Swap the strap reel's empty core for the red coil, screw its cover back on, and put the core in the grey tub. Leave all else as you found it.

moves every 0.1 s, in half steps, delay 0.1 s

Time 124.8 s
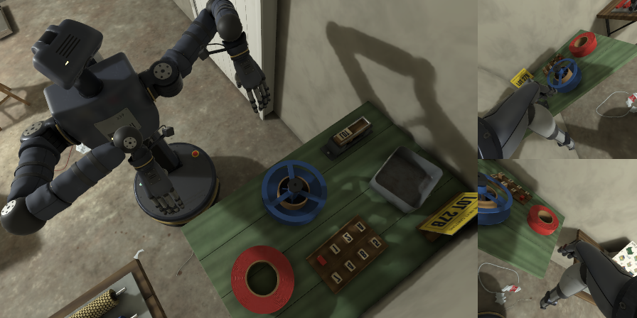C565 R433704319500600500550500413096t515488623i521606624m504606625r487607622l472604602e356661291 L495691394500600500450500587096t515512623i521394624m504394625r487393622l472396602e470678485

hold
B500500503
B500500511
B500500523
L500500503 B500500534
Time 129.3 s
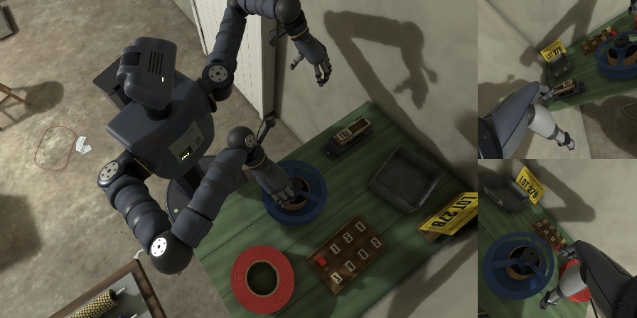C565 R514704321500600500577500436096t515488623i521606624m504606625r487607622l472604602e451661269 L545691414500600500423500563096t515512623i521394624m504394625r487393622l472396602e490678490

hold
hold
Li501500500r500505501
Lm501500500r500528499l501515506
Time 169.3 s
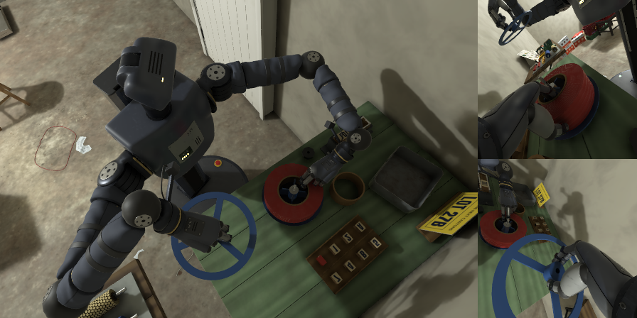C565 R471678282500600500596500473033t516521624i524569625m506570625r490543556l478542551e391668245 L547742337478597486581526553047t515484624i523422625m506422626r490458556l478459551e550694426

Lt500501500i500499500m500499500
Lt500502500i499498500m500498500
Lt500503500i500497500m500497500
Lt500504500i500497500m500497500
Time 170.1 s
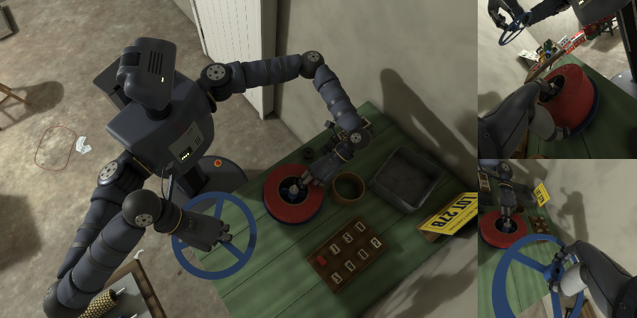C565 R472678283500600500596500474033t515521624i524569625m506570625r490543556l478542551e393667245 L547739337477596485581527553062t515492624i524414626m506415626r490459560l478460554e550693426

R557532543500494500500t501525493 L500426500t500498500m500501500r500500503
R570540555500492500500e572492503 L500410500r500500502l500500502e501464501
R576544558500490500500e582494508 L498404504500496500500r500500502e496458504
R577544560500490500500e586498512 L499408511501488499500r500500502e495462518
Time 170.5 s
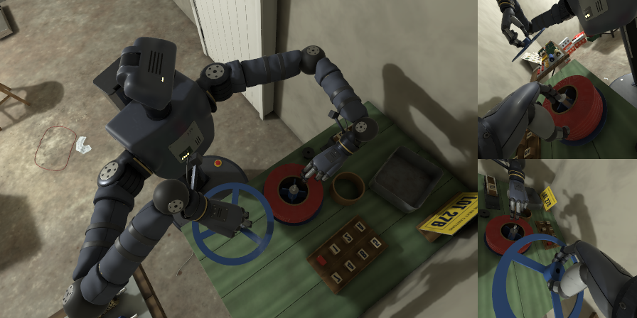C565 R487687294500600500598500480033t514521624i524568625m506570625r490543556l478542551e408666246 L547721337478596485580527554059t515490624i524416626m506416626r490459564l478460558e550686427

R577544560500490500500 L502436536506462495500r500500502l501500501e480474568
R577542560500490497500 L505466560510434491500l501500501e462482614
R579542561500490497500 L504492574513420491500r500501501
R579544561500490500500 L504508577515416492500l500501501
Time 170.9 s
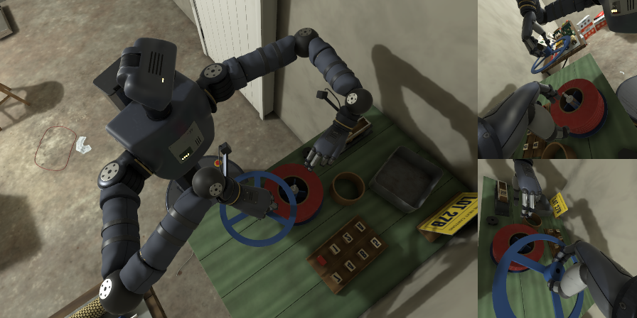C565 R504697307500600500599500487033t514521624i524568625m506570625r490543556l478542551e427668251 L548712348490598485551518584059t515490624i524416626m506416626r490459566l479460559e543682448

R577544557500490500500 L504516574516414494500
R576544555500492497500t504525493m499490497 L506520570517414495500
R576544555500492497500 L506540567518416500500
R572542554501490499500 L506562561515424502500
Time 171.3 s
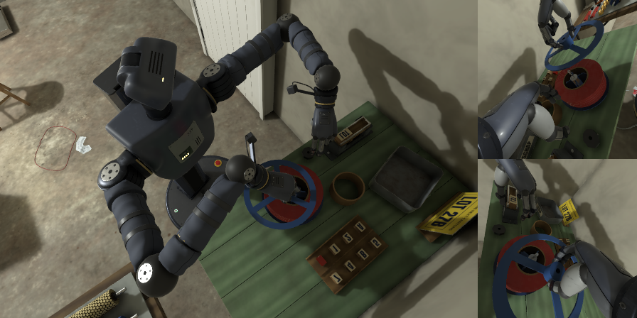C565 R521707320500600500600500494033t515521624i524568625m505570625r490543556l478542551e445671259 L550718365500600495490505599059t515490624i524416626m506416626r490460566l478461559e530687467

R559534542 L506588540510452502500
R541526528499496499500 L502606517506478500500
R523522514 L500598503503492500500
R508520503 L497576500
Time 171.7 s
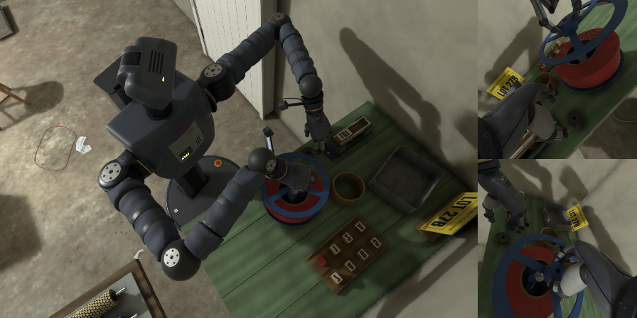C565 R531714327500600499600500498033t515521624i524569625m505570625r490543556l478542551e454675266 L551739370500600500467500594059t515490624i524416626m506416626r490460566l479461559e526691471

R500512500 L497552500
L500532500
L500516500
hold
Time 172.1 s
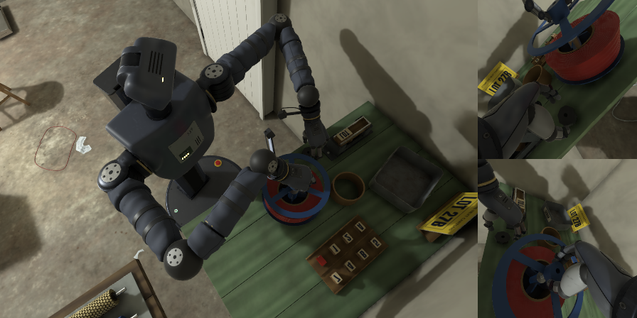C565 R531716327500600500600500498033t515521624i524569625m505570625r490543556l478542551e454676266 L551747370500600500467500594059t515490624i524416626m506416626r490460566l479461559e526691471

hold
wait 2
R500504500 L501512501500502500500t500502500i500499500m500498500
R499510499 L503524503500506500500
R497514500 L504528504500508500500
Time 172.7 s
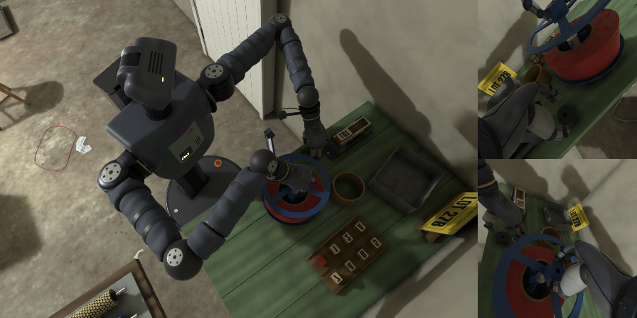C565 R531717327500600500600500498033t515521624i524569625m505570625r490543556l478542551e454676265 L551749371500600500468500595060t515491624i524416626m506416626r490460566l479461559e526691471

R499514501 L503526503500506500500
R500512500 L501522501500504500500
R500508500 L501514501500504500500
L499508501
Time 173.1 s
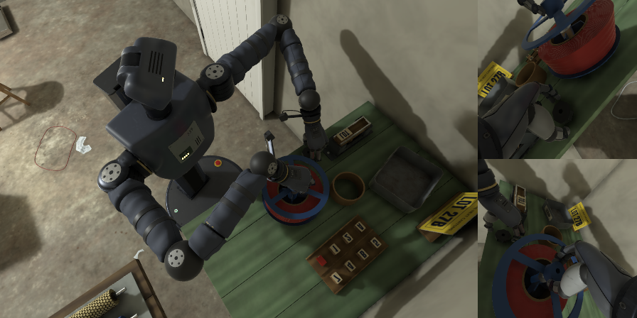C565 R531720327500600500600500498033t515521624i524569625m505570625r490543556l478542551e454678265 L551754371500600500472500596062t515492624i524415626m506415626r490460566l479461559e527692471

L499502501
hold
hold
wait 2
R499514499 L499500499t500491500i500508500m500509500
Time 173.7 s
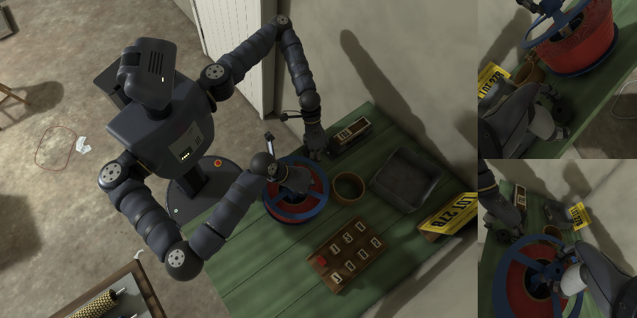C565 R531721327500600500600500498033t515521624i524569625m505570625r490543556l478542551e454678265 L551755371500600500473500596062t515492624i524415626m506415626r490460566l479461559e527692471

R499530499 L499502499t500487500i500512500m500512500
R499536501 Li500512500m500512500
R499532501 L500500500t500490500i500512500m500512500
R499526501 Lt501497499i499503499m500502499
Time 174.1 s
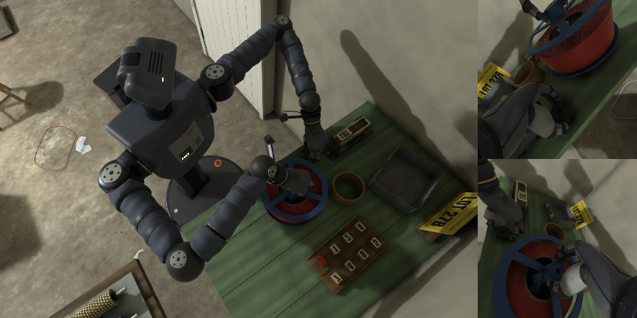C565 R531727327500600500600500498033t515521624i524569625m505570625r490543556l478542551e454682265 L551755371500600500473500596043t514483625i524425626m506425626r490460566l479461559e527692470

R500516500 Lt502485497i499506498m500505497r500500498l500499498
R500508500 Lt503473493i498510497m500509496r500500497l501500497
Rt502525493i498484495m501491497 Lt503471493i498513497m500511496r500500497l501499497
Lt503471492i498516496m500514496r500500497l501499497
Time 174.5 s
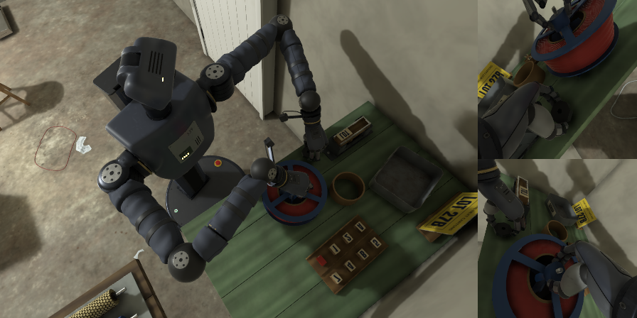C565 R531730327500600500600500498033t515521624i524568625m505570625r490543556l478542551e454683265 L551755371500600500473500596040t515481624i524426625m506427625r490460564l479461557e527692470

Li498517496r500500497
Lr500500497l500500498
Lr500500497l500500498
Rt501519495i498488497m500493498
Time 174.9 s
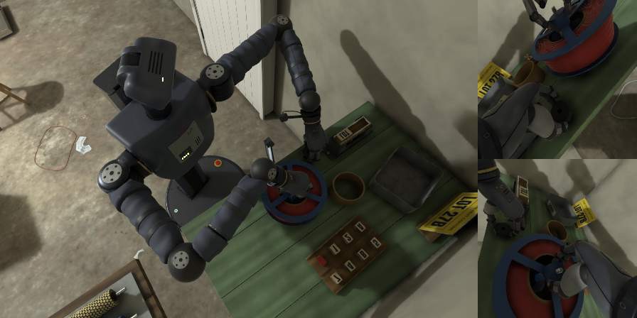C565 R531730327500600500600500498033t515521624i525568625m506570625r490543556l478542551e454683265 L551755371500600500473500596039t515481624i525426625m506427625r490460561l479460554e527692470

Rt500507499i499496499m500498499 Lr500499497l500499498
Rt500499500i500501500m500501500
Rt500498500i500502500m500502500
Rt500497500i500503500m500503500 L500496500r500499499l500499499
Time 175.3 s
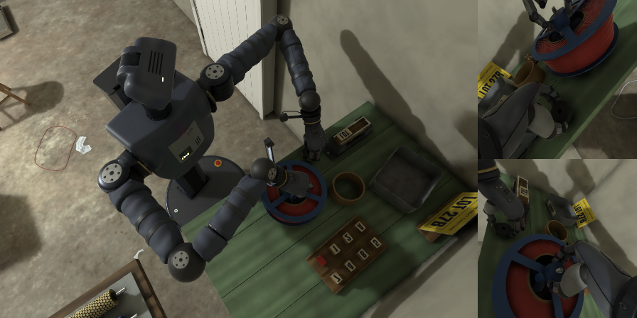C565 R531730327500600500600500498037t515519624i525570625m506572625r490543556l478542551e454683265 L551755371500600500473500596039t515481624i525426625m506427625r490459558l478459552e527692470

Rt500497500i500504500m500504500 L500474500
R500496500t501490500i500513500m500511500r500498504l501498503 L500446500
R497476500t501490500i499513500m500512500r500499503l501497504 L500414500r499499499
R497452500t500493500r500498507l500499503 L499390499
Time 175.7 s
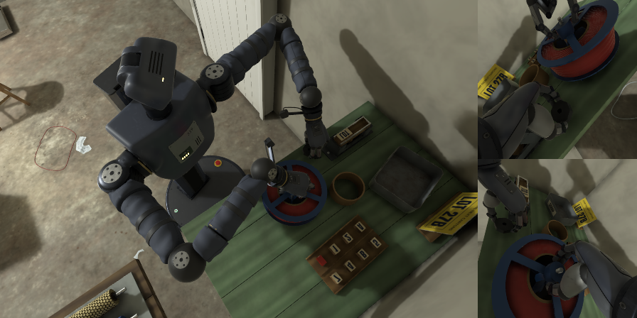C565 R531728327500600500600500498056t515511624i525581625m506582625r490542559l478540553e454682265 L552744371500600500473500596039t515481624i525426625m506427625r490458557l478458551e526691472

R497432497r500500504l500500502 L497380497
R492422491r500500504l501498503 L495382491500494500500
R473434470500504500500r500500502l501498503e490476498 L484396466500472500500e532470466
R455452446501508501500r500500502l501499503e448476463 L471420437501448501500e554454441
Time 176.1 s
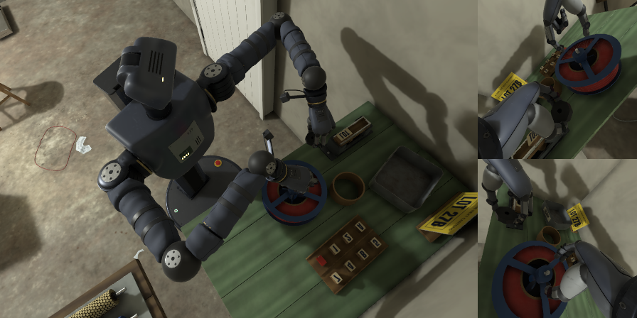C565 R528713324500600499600500497062t515508624i524585625m506585625r490541564l479538557e452675263 L550719368500600500464500593039t515481624i525426625m506427625r490458556l478458551e529687468

R443476430503510500500r500500502 L465454419501434501500e565442410
R439494428501510499500 L460484413501430501500
R440502430500512500500r500499501l500501501 L459498408500426500500
R439502428499512501500 L459502406499422499500
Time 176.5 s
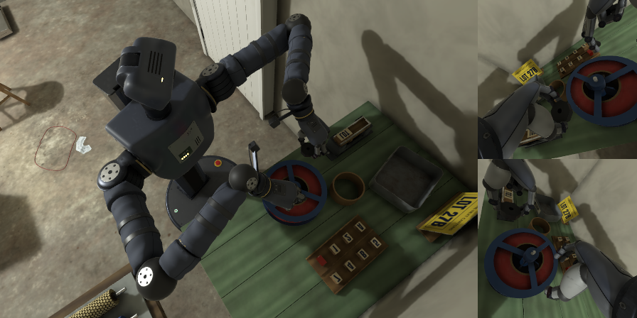C565 R516710309501600500599499489062t515508624i524585625m506585625r490541566l479539559e436674253 L542713350499600501423499563039t515481624i525426625m506427625r490458556l478458551e543674444

R434502422499512501500 L459502406499422499500
R428502417500512500500 L458500411500428500500
R427502418501512501500 L462500427500440500500e490454354
R432502424501512501500 L473506452500458500500e480456403
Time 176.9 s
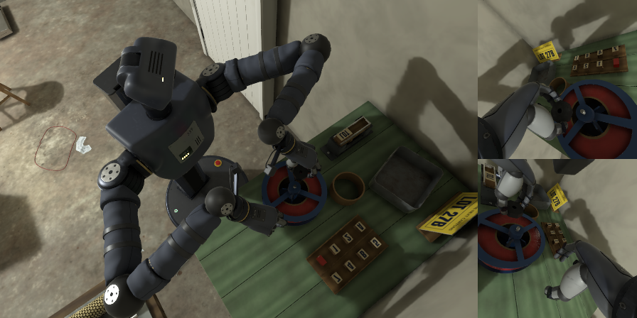C565 R500711291500600500598500479062t515508624i524585625m506585625r490540566l479539559e415677245 L533714331500600500401500515039t515481624i525426625m506427625r490458556l478458551e547662406

R441502437499512501500 L487510474499476499500e482470444
R457500455499508501500 L496516490499488501500e492488475
R475500472499504501500 L500516497499496501500
R491500487 L500510500
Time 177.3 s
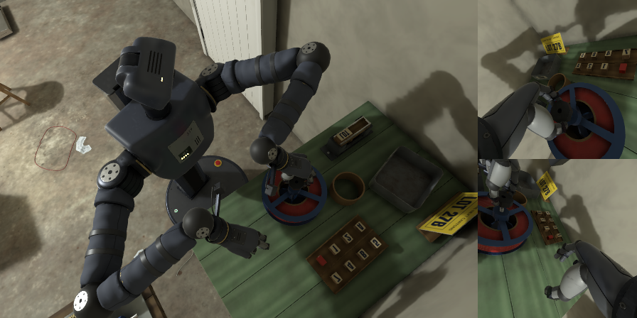C565 R490711280500600500596500473062t515508624i524585625m506585625r490540566l479539559e400679242 L531717327500600500400500503039t515481624i525426625m506427625r490458556l478458551e544658399

R499500496
R500500500 L500500500500500500500
L500498500
L499500501
L499504501
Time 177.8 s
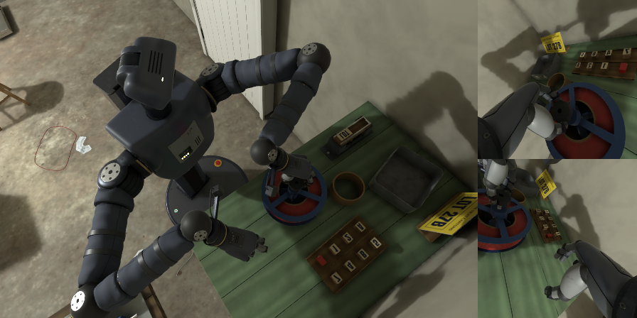C565 R490711280500600500596500473062t515508624i524585625m506585625r490540566l479539559e400679242 L531717327500600500400500503039t515481624i525426625m506427625r490458556l478458551e544658398

L499508501
L499510501
L500512500
L500512500
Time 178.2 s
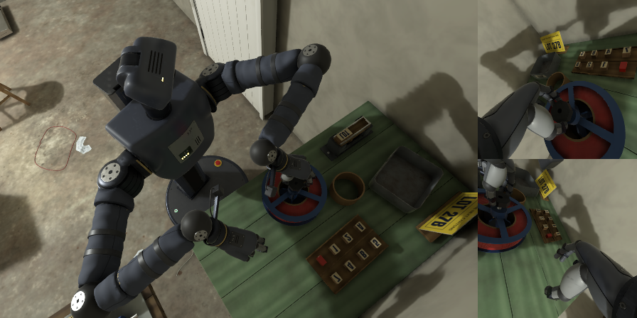C565 R490711280500600500596500473062t515508624i524585625m506585625r490540566l479539559e400679242 L531719327500600500400500503039t515481624i525426625m506427625r490458556l478458551e545660398

L500510500
hold
hold
hold
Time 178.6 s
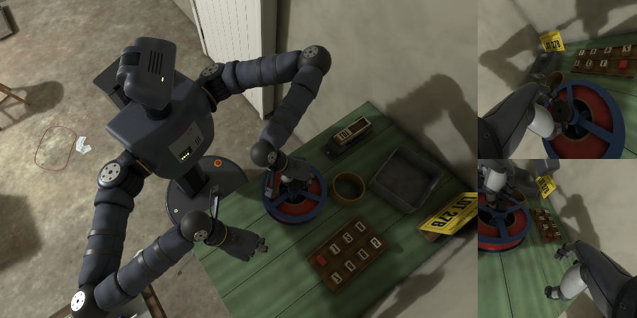C565 R490711280500600500596500473062t515508624i524585625m506585625r490540566l479539559e400679242 L531721327500600500400500503039t515481624i525426625m506427625r490458556l478458551e545660398

L500506500
L500510500t504471492m500512496r500499499
L500508500500508500500
L500502500500520500500
L501504499500552500500
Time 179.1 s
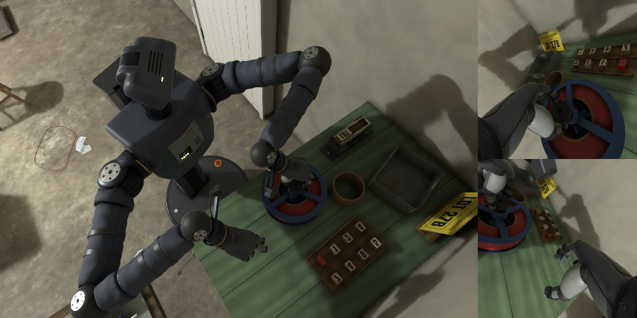C565 R490711280500600500596500473062t515508624i524585625m506585625r490540566l479539559e400679242 L531722327500600500400500507039t515481624i525426625m506428625r490457556l478458551e546661399

L501504499500586500500e514520584
L500504500500600500500
L499504499500602500500
L497504500500600500500e502536587
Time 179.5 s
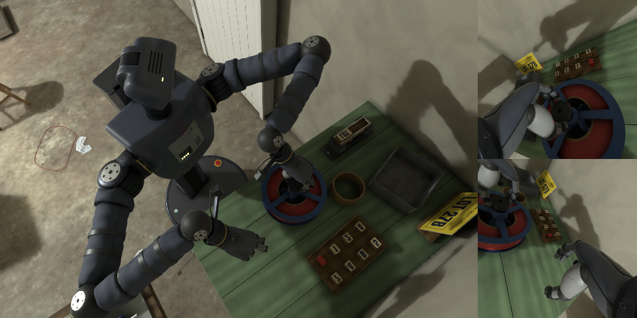C565 R490711280500600500596500473062t515508624i524585625m506585625r490540566l479539559e400679242 L532722327500600500423500564039t515480624i525426625m506428625r490457556l478458551e548667418

L496502501500596500500
L496502501499592501500
L496502501499588501500
L496502501500586500500
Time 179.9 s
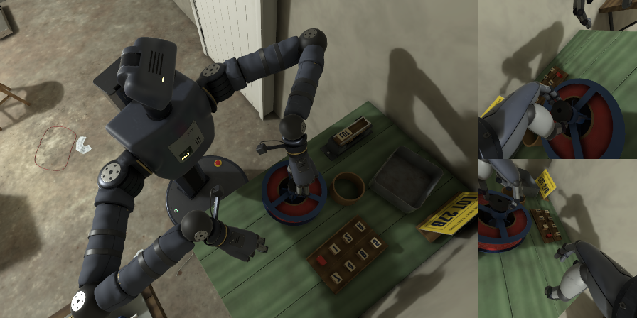C565 R490711280500600500596500473062t515508624i524585625m506585625r490540566l479539559e400679242 L532722327500600500483500598039t514480624i525425625m506427625r490457556l478458551e548674429

L493502501500586500500e509538489
L494500502500580503500e513554475
L496496504500550503500
L494490505500520500500t506473492i497518496m500514496
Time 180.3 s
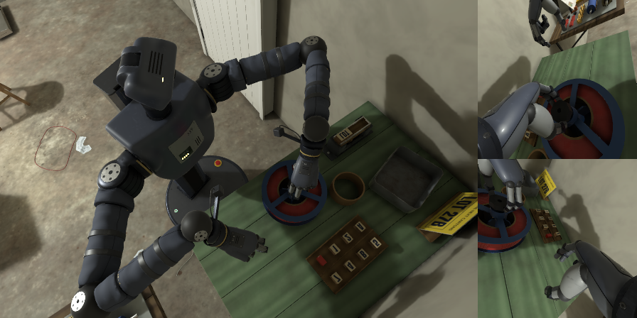C565 R490711279500600500596500473062t515508624i524585625m506585625r490540566l479539559e400679242 L532722326500600500540500592039t514480624i525425625m506427625r490457556l478458551e550682426

L494488505
hold
L494490505
hold
Lt504480495i498514497m500511497
L492494500t501493499i499505499m500504499
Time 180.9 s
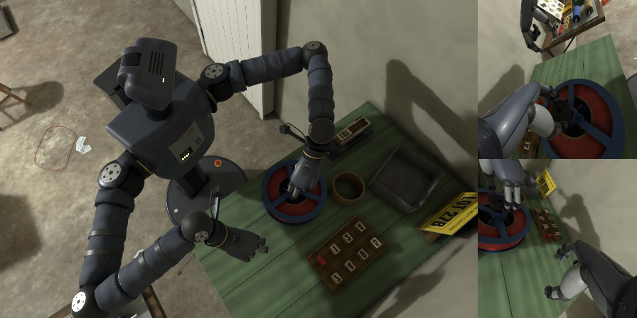C565 R490711279500600500596500473062t515508624i524585625m506585625r490540566l479539559e400679242 L532722326500600500543500590039t514480624i524425625m506426626r490457556l478458551e550682425

L492498491500498500500t500501500i500499500m500499500
L503498470500488500500t500501500i500497500m500497500
L516498448500478500500t501501499i500495500m500495500
L509498438499474501500t500498499i500495500m500495500
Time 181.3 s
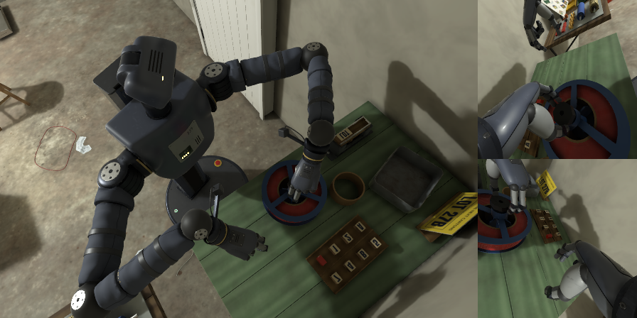C565 R490711280500600499596500473062t515508624i524585625m506585625r490540566l479539559e400679242 L533722321500600500536500593052t513491624i524423625m506424625r490457556l478458551e551682421

L489498443499472501500t502500500i500493500m500492500r500502504l501502502
L465498464500470500500t505498501i500496500r500501504l500501503
L451498490500470500500t509498501m501496500r500502507l501502506
L452498518500472500500t515499502
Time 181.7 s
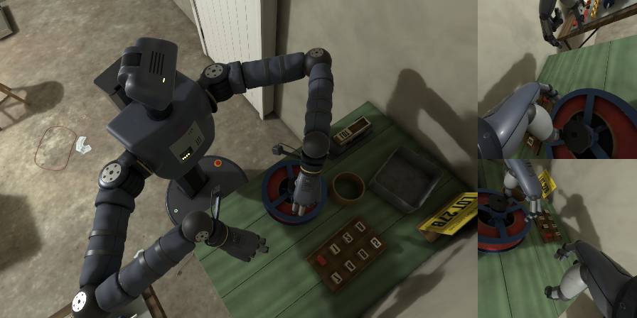C565 R491712279500600500596500473062t515508624i524585625m506585625r490540566l479539559e400679242 L530722312500600500516500599051t502483623i524417625m506417625r490459560l478460555e551678414

L465502545501470501500t517506502r500500504l500500503
L499504559501468501500t515516502r500500502l500500502
L532506557500470500500t506518501r500500502l500500502
L556504533500470500500t499514500
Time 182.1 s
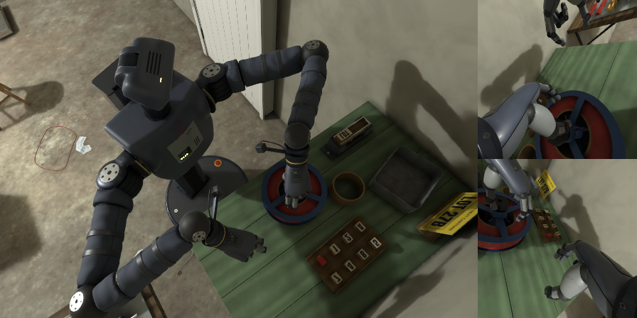C565 R490711280500600500596500473062t515508624i524585625m506585625r490540566l479539559e400679242 L528722322500600500494500600057t525489625i524417625m507417625r490460565l478461559e550677423

L561502505500472500500t497509499r500500501
L549500477500472500500t494500500r500500501
L534498459500472500500t493494500e504486462
L508498452500472500500t493489500
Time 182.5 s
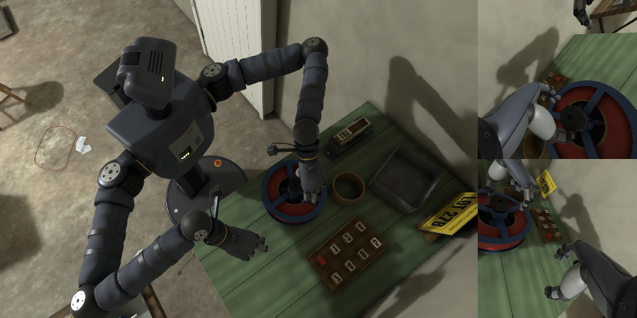C565 R490711280500600499596500473062t515508624i524585625m506585625r490540566l479539559e400679242 L539722320500600501473499596070t515501624i524417625m507417625r490460566l478461559e550677422

L484500452499472499500t499486500
L461500471499472499500t506487501
L445500495500472500500t513491502
L449502527501470501500t515502502
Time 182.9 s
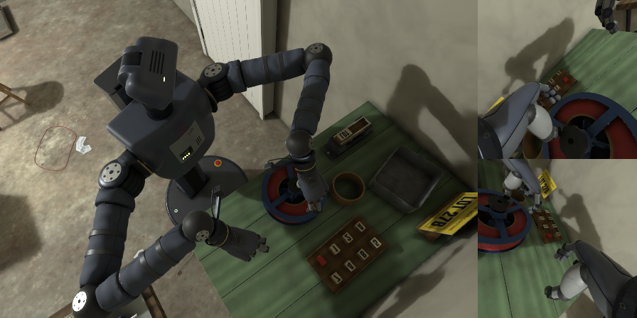C565 R491712279500600500596500473062t515508624i524585625m506585625r490540566l479539559e400679242 L535721313500600500454500589042t507474622i524417625m507417625r490460566l478461559e550673413

L468506555501470501500t514513502
L503508564500470500500t506520502
L535506560500472500500t497521502e495498542
R505500503 L557504537501472499500t495516501
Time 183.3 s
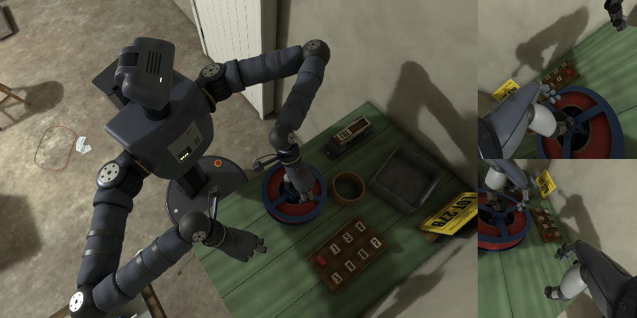C565 R490711280500600500596500473062t515508624i524585625m506585625r490540566l479539559e400679242 L533722324500600500436500577060t528492624i524417625m507417625r490460566l478461559e550672419

L563502508500472500500t493506500
L548502479500472500500t492498500
L529502458500472500500t492492500
L501502451501472499500t498489500
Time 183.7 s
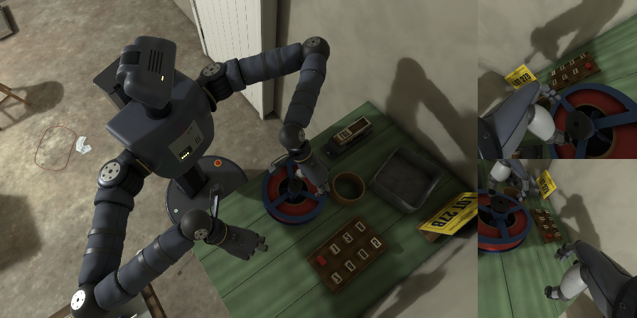C565 R490711280500600499596500473062t515508624i524585625m506585625r490540566l479539559e400679242 L544722323499600500421500562069t508500623i524417625m507417625r490460566l478461559e550672416

L474502456500472500500t506489501
R496500496 L450500477500472500500t514492502e492480440
R493498495501502499500 L438500502500470500500t520501503e491478454
L444502534500470500500t518515503e494486481
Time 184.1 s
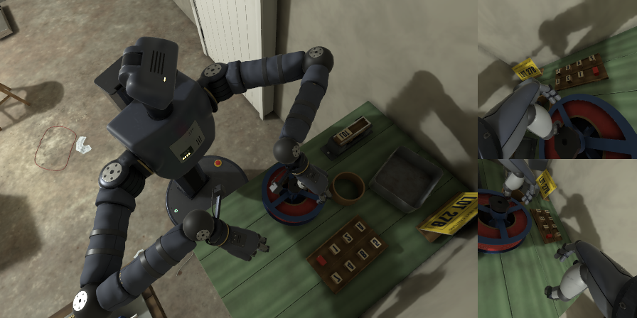C565 R491711279500600500596500473062t515508624i524585625m506585625r490540566l479539559e400679242 L538722318500600499410500544037t513468621i524417625m507417625r490460566l478461559e549668404

R494498502 L467506559501470499500t509525503e500494508
R500498508 L503506570503470500500t498528502e504500531
L535506563501472501500t494520500e504504537
R507500505499498501500 L553504536501472501500t493507500
